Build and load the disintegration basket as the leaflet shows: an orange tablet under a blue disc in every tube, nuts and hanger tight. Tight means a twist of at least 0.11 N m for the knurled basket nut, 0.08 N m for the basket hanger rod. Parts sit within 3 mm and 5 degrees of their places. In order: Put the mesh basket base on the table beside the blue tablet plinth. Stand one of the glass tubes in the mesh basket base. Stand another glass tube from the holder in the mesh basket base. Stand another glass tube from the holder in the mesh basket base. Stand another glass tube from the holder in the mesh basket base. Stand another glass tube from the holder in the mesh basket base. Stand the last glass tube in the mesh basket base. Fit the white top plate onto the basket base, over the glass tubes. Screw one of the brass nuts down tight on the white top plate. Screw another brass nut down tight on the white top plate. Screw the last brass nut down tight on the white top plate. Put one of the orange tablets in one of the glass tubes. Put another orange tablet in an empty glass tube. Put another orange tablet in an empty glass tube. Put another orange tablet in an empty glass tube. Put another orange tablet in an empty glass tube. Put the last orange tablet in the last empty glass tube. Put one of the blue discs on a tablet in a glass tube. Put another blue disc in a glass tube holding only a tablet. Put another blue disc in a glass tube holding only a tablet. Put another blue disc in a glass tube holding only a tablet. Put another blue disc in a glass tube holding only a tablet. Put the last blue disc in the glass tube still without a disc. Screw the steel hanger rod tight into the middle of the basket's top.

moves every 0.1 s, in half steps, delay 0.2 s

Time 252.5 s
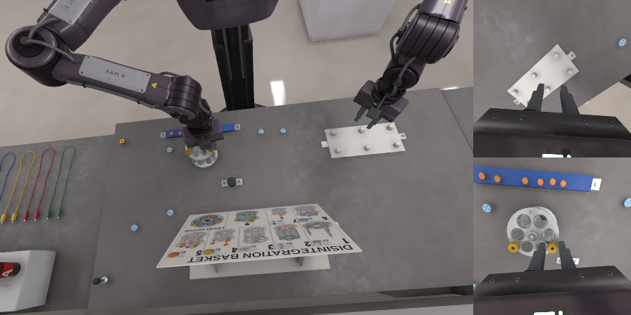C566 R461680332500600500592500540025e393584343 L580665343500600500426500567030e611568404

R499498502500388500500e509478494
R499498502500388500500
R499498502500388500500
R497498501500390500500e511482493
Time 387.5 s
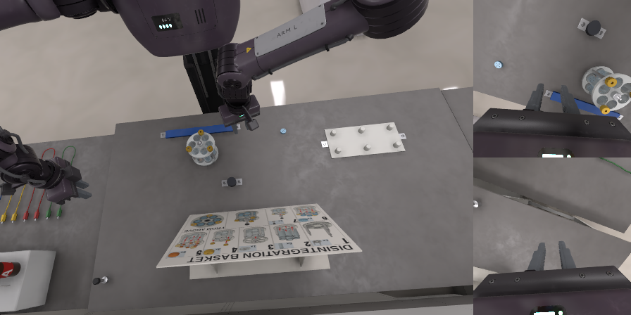C566 R373665295500600500452500588025e334573353 L494676349499600500402499479031e556567343

L605530533501570498500
L597534531500566500500e579526614
L589538528498560499500e573544631
L563538524498544499500e546542600
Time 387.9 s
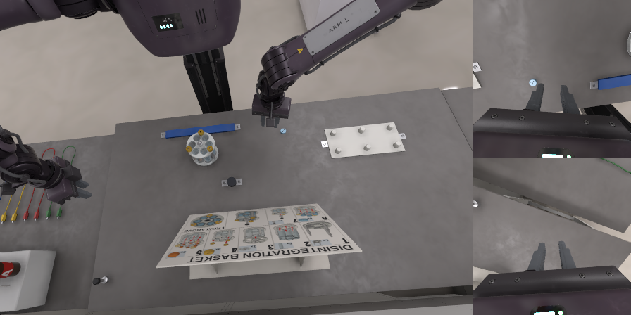C566 R373665295500600500452500588025e333573353 L514683355500600500403500526031e573570360

L535532513500524500500e519530552
L514518504e504514517
L504506500e502504501
Re502496497 L498500499e498502499
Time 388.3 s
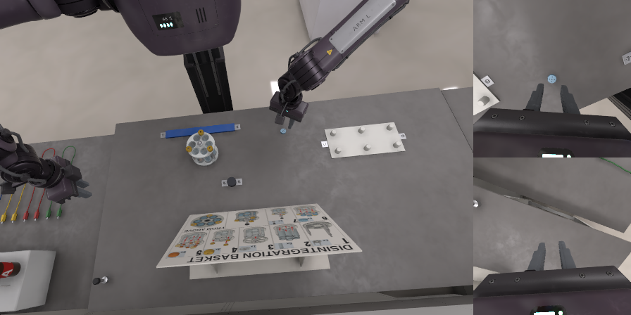C566 R373665295500600500452500588025e334573353 L526691359499600500414499551031e584579382

hold
hold
L501510506
L500520504e499514494
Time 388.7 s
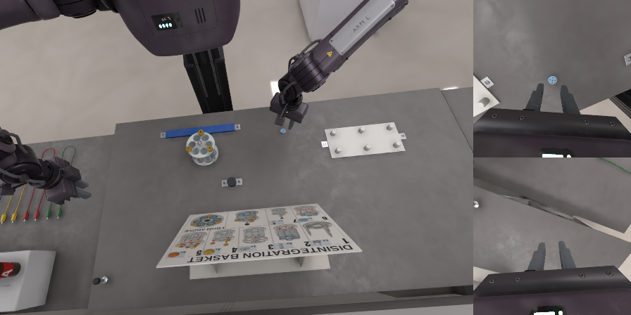C566 R373665295500600500452500588025e334573353 L526691359500600500414500551031e584580382

L500532504e494524491
L501540503e493526489
L499534502e495524492
L499522502e498516496
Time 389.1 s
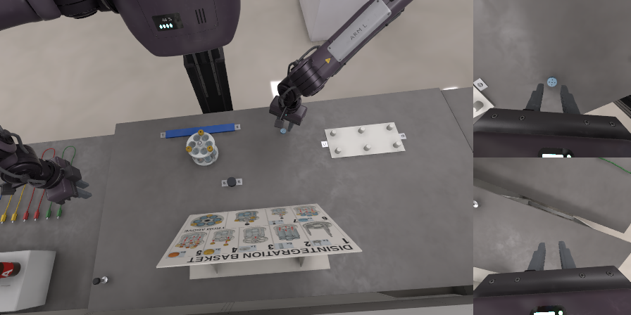C566 R373665295500600500452500588025e334573353 L526697359500600500414500551031e584582381

L501510503e498508499
hold
hold
L501498503500500500486
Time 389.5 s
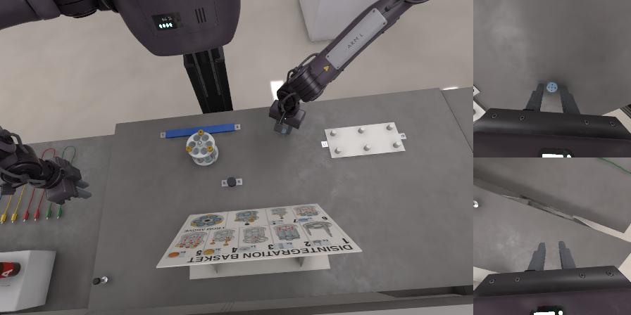C566 R373665295500600500452500588025e334573353 L526701359500600500414500551031e583586381

hold
hold
L500500500
hold
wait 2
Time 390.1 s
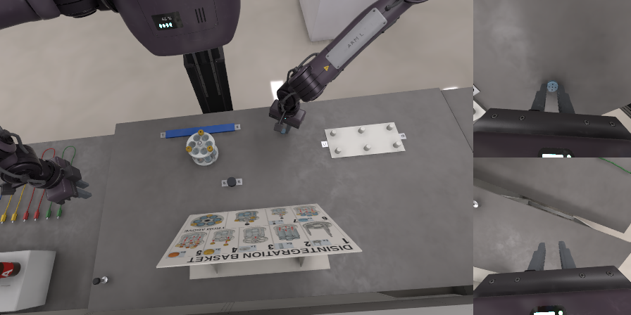C566 R373665295500600500452500588025e334573353 L526701359500600500414500551019e583586381

L501500503498500499497
hold
hold
hold
L499486502e502502508
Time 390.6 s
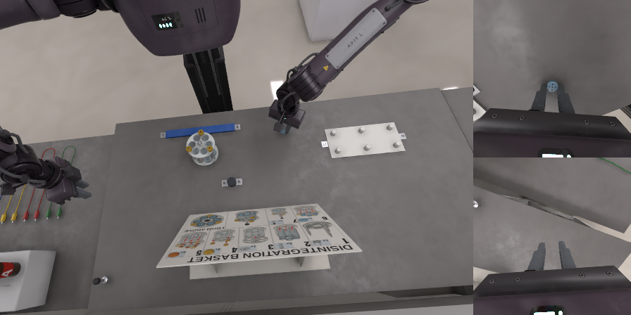C566 R373665295500600500452500588025e334573353 L526701359500600500414500551019e583586381

L494470498500502500500e506500513
L474452493500506500500e500504496
L449442484500512500500e485508457
L422448474500516500500e464510408
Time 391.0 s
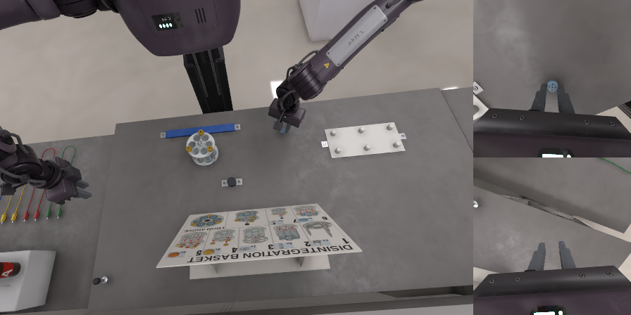C566 R373665295500600500452500588025e334573353 L524696359500600500414500552019e583587382

L404458468500518500500e438504373
L398464466501520498500e423496364
L398466466501522498500e407496377
L397466468500522500500e400480392
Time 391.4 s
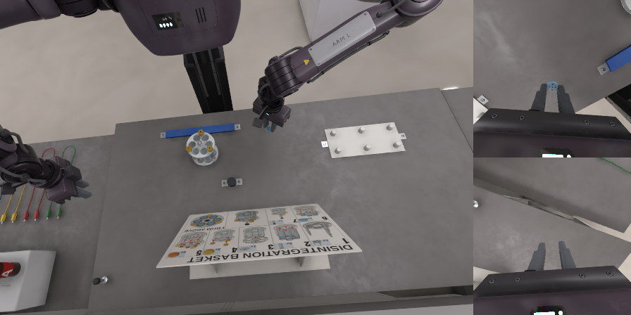C566 R373665295500600500452500588025e334573353 L509686353500600499420500561019e576588365

L397466468500520500500e391458403
L400468467500520500500e389450420
L398468466501522503500e391452440
L398468466502522501500e399468457
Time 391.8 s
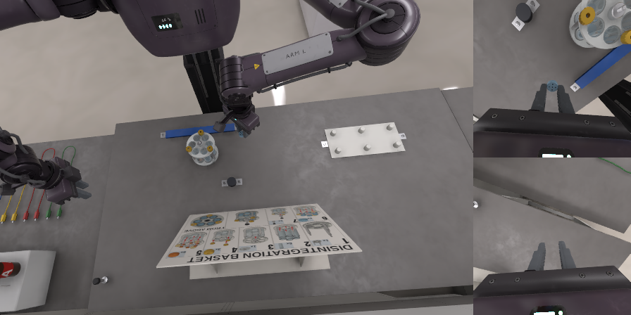C566 R373665295500600500452500588025e333573353 L483678344501600500433501574019e547580336

L400468467500520500500e404478468
L408476470499518502500
L417488474499518502500e421482486
L444504484499512502500e433480493
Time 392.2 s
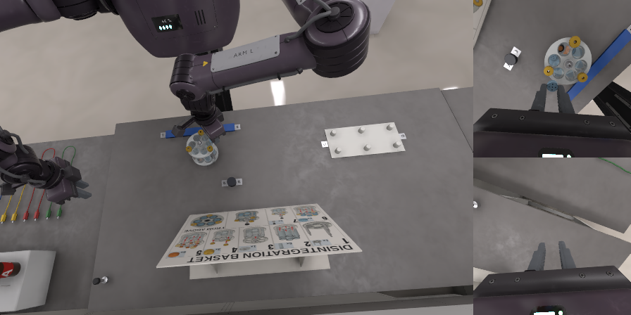C566 R372665295500600500452500588025e333573353 L463672337501600500444500583019e530575330

L473512490499506502500e463490498
L492510497
hold
hold
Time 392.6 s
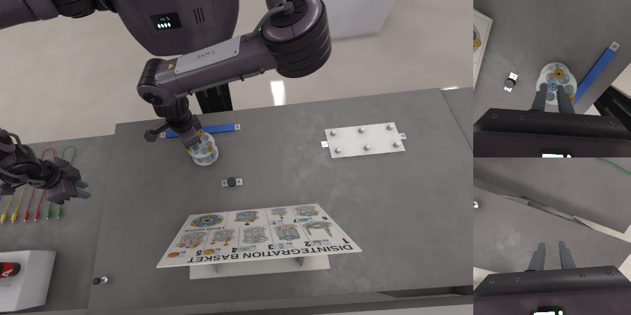C566 R372666295500600500452500588025e334573353 L449673333500600500452500588019e516572328

hold
L503512502
L504522500
L504524500
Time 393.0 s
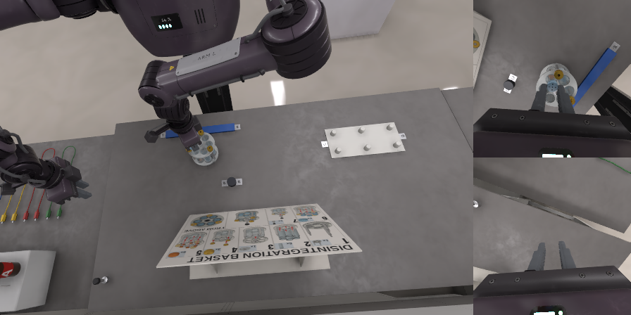C566 R373665295500600500452500588025e334573353 L449673333499600500452500588019e516572328

L503522502498500499500
L502518504
L502514504
L503512502
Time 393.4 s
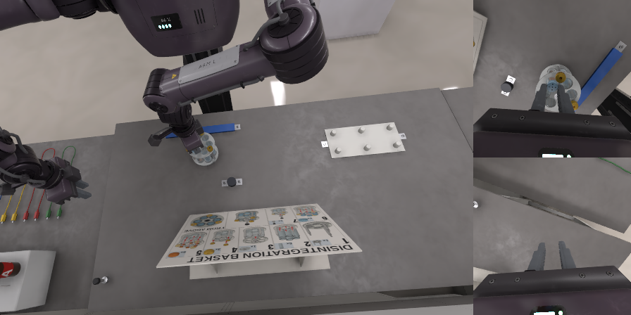C566 R373665295500600500452500588025e334573353 L450678333500600500452500588019e515575327

L502508501500500500505
L502504501
hold
hold
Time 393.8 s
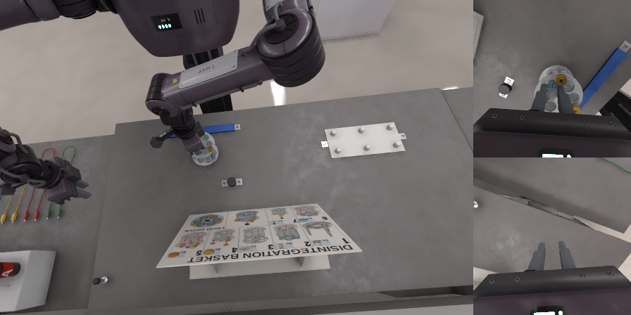C566 R373665295500600500452500588025e334573353 L450681332500600500452500588019e514577327

hold
hold
hold
R503500488500500500508 L502482504
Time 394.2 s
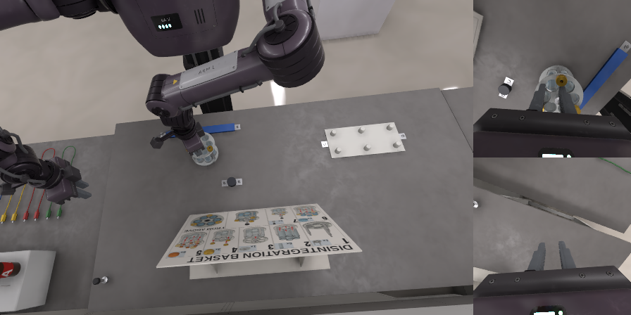C566 R373665295500600500452500588025e334573353 L450681332500600500452500588024e514577327

R506504468 L503462502
R511510438 L512434503
R515516410 L527416505500498500500
R518518393e574494410 L564426507500496500500
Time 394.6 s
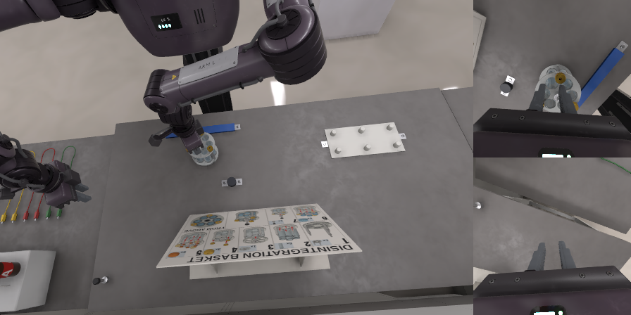C566 R373666290500600500452500588025e338572346 L450675333500600500452500588024e517572328

R519518389 L600452511500494500500e589440528
R519514391 L617480513500492500500e600450537
R515514405 L621498515503494499500e607480544
R511510431 L621504518503494499500
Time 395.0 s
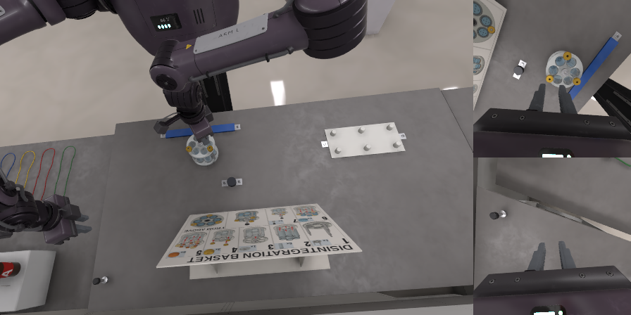C566 R377671265500600501452499588029e355572327 L466661334500600499449501586024e536560334

R505506458 L620504517500492500500e615512568
R501502484 L620506517498492499500
R500498500 L622506516499494497500
L622504513501494498500
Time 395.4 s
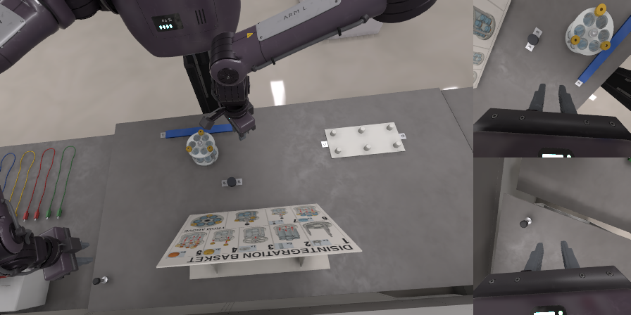C566 R379673251500600500452500588033e367576320 L493662337499600500444500583024e562561349

L622506513500492500500
L622506513500492500500
L622506513501492498500
L616506512499494497500
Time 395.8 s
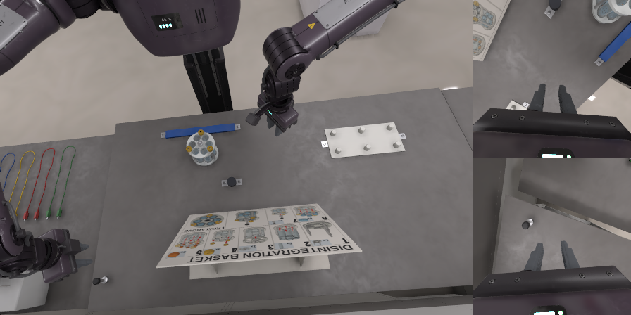C566 R379673251500600500452500588033e367576320 L517664339500600500441500580024e578565369

L604504511498494499500
L575502509
L546502506501496498500
L522500502
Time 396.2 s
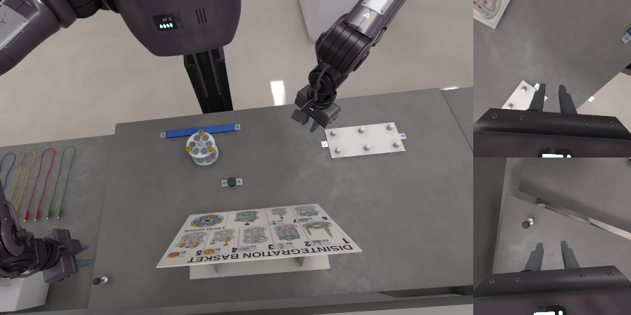C566 R379673251500600500452500588033e367576320 L544665342499600499436500577024e587575400

hold
hold
hold
hold
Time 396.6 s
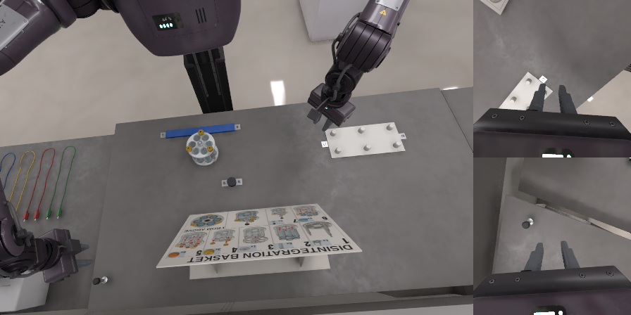C566 R379673251500600500452500588033e367576320 L549666342500600500435500576024e587576401

hold
R498498503 L499498502
R497498505 L497498501
hold
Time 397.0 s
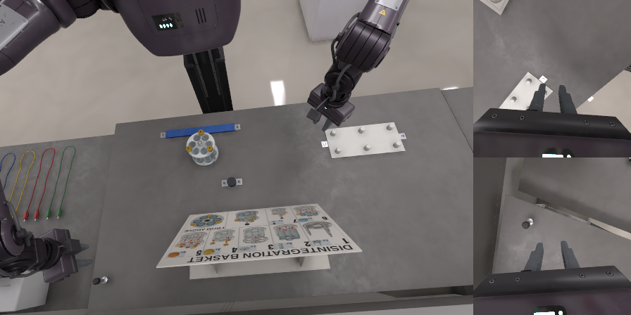C566 R379673251500600500452500588033e367576320 L549666342500600500435500576024e587576401

hold
hold
hold
B507499500
B518498500
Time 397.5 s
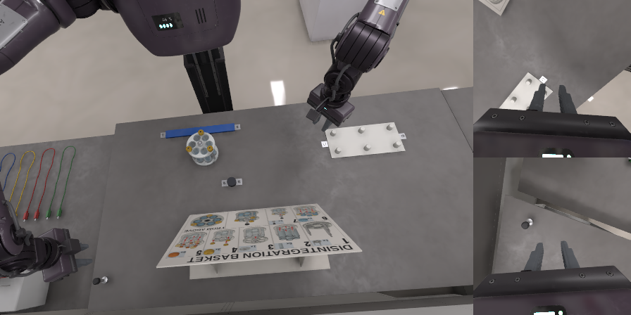C566 R378673251500600500452500588033e366575320 L548665342500600500435500576024e587576401

B528497500
B532497500
R499504494 B531498500
B523498500
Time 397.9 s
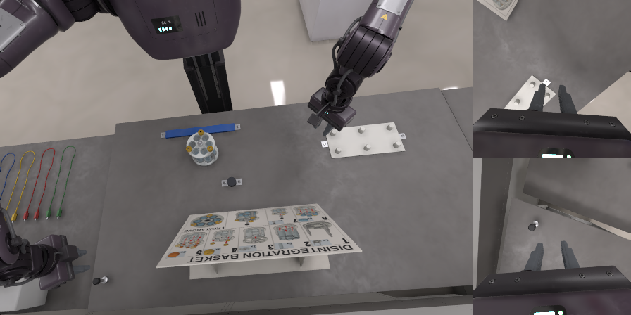C566 R379673243500600500452500588033e368576309 L549665334500600500435500576024e587575389

B511499500
hold
hold
hold
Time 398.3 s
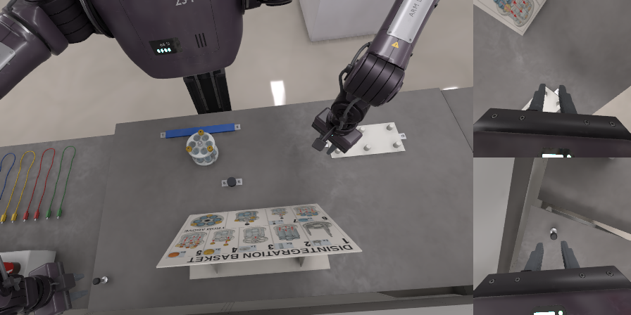C566 R379674233500600500452499588033e366575303 L549666324500600500435500576024e588576385

hold
hold
hold
hold
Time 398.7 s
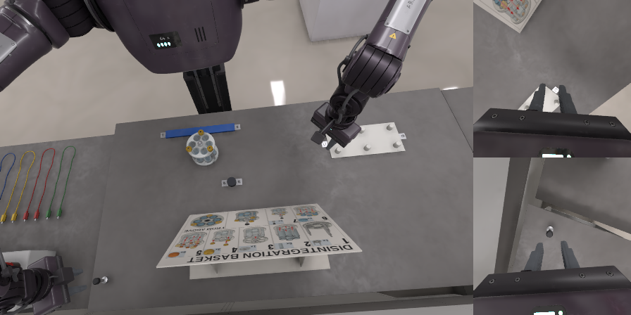C566 R379673235500600500452500588033e367576303 L549665326500600500435500576024e588575384

hold
hold
R501508503
R502522501
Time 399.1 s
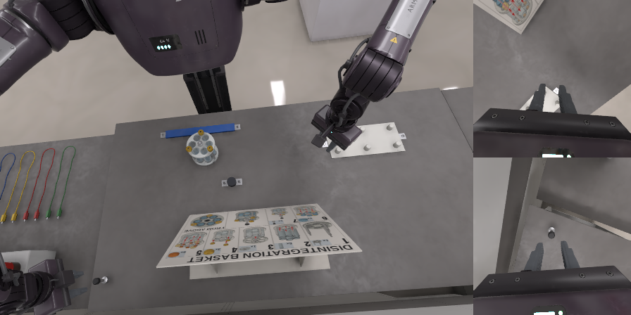C566 R379673234500600500452500588033e367575303 L549665325500600500435500576024e588576384

R502528501
R501528503
R500526504
R500522504
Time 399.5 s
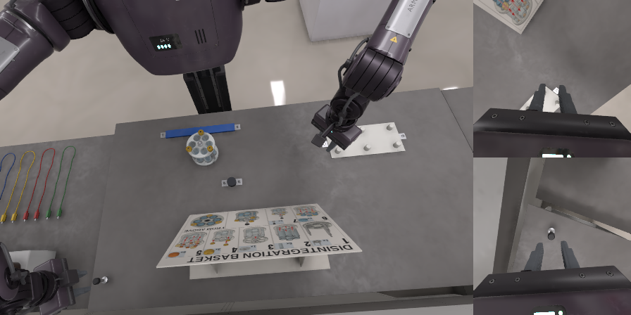C566 R380678234500600500452500588033e369579302 L549666325500600500435500576024e588576384

hold
R501502503
hold
hold
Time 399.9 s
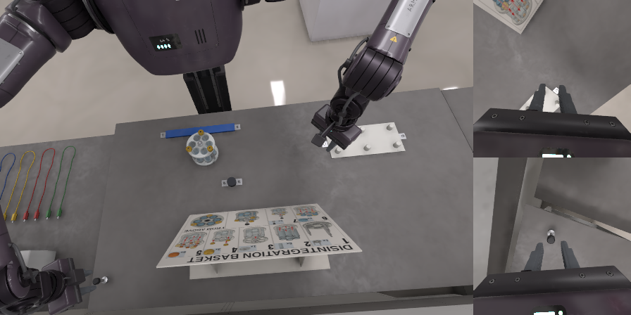C566 R380682234500600500452500588033e369581302 L549665325500600500435500576024e588576384

R500498504
hold
R499504502
R496516500
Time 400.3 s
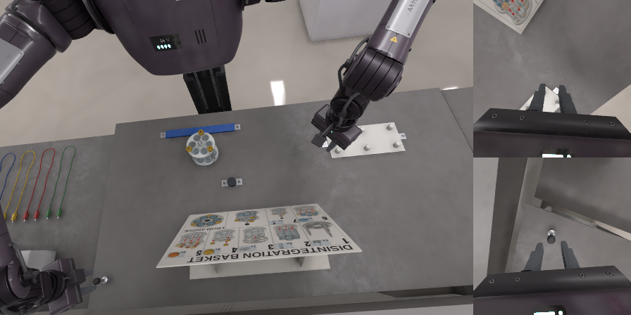C566 R380682234500600500452500588033e369581302 L549665325500600500435500576024e588576384

R496534500
R497554501
R498554503
R500540504
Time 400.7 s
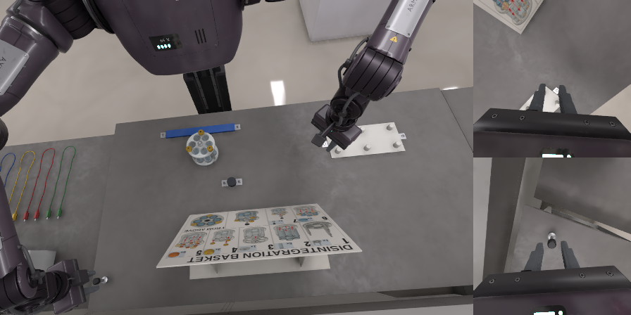C566 R379690234500600500452500588033e373586301 L549665325500600500435500576024e588576384

R500522504
hold
hold
hold
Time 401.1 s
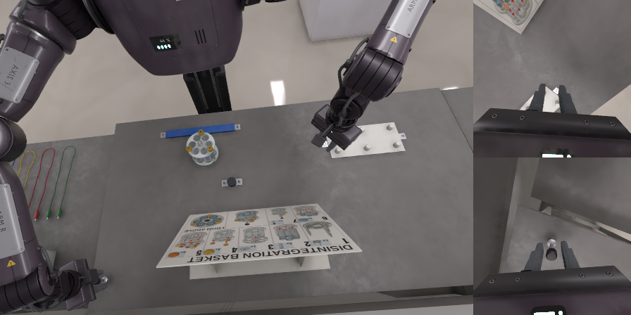C566 R379696234500600500452500588033e375590301 L549666325500600500435500576024e588576384

R499498502500500500479
hold
hold
hold
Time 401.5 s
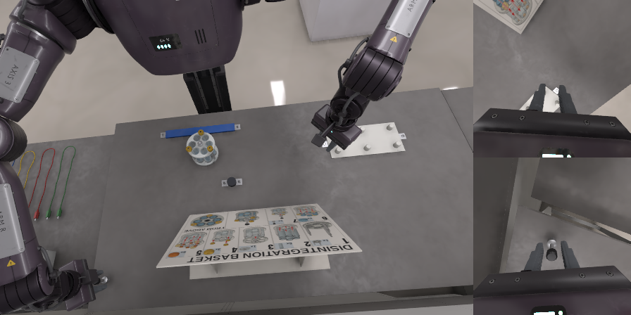C566 R379696234500600500452500588033e376590300 L549665325500600500435500576024e588576384

hold
R500498504
hold
R500498504498500499493
hold
